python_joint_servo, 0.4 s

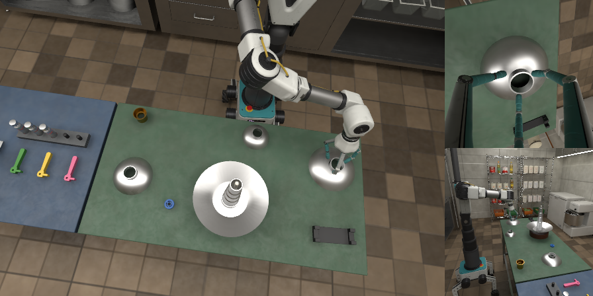R joints 84 -5 -109 82 72 -62 54, 562 248 57, 19 16 -97, 74 63 24, 66, tips 0 -39 199, 34 20 199, -34 20 199. Torso joints 376. Base. Camera 913 -261 1105, -35 3 -93, -3 100 5
arm.servo_j([1.464, -0.093, -1.898, 1.429, 1.263, -1.090, 0.940])
arm.gripper.move(0.066)
arm.move_thumb(0.000, -0.039, 0.199)
arm.move_index(0.034, 0.020, 0.199)
arm.move_middle(-0.034, 0.020, 0.199)
torso.move(0.376)
base.move(0.000, 0.000, 0.000)

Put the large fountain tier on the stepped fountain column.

arm.servo_j([1.461, -0.093, -1.900, 1.427, 1.260, -1.088, 0.940])
arm.gripper.move(0.058)
arm.move_thumb(0.000, -0.029, 0.199)
arm.move_middle(-0.032, 0.019, 0.200)
